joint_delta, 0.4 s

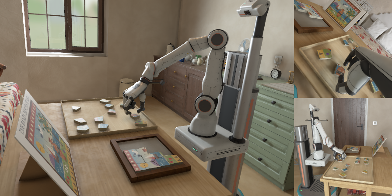R joints 48 -8 134 35 54 -111, 422 -196 25, 3 0 -100, 96 27 3, 26, tips 24 33 154, 23 99 156, 9 62 105, -14 57 94, -30 56 84. Torso joints 324. Base. Camera 931 988 529, -42 -86 -30, -90 43 7

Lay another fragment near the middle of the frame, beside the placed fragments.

R500510506516488486501t500500500i500500500m500500500l499500500 B500500500
